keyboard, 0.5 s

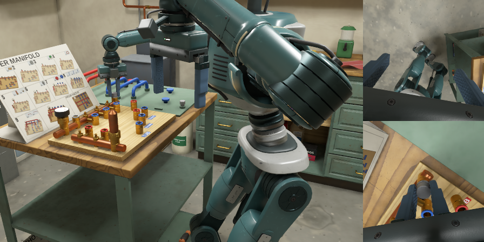R -284 458 1404, 0 100 0, 92 0 40, 22. L -8 213 648, 0 100 -1, -67 0 74, 110. Base. Camera 1399, 0 39 92, 100 0 0

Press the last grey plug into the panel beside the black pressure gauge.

R> r7 z11
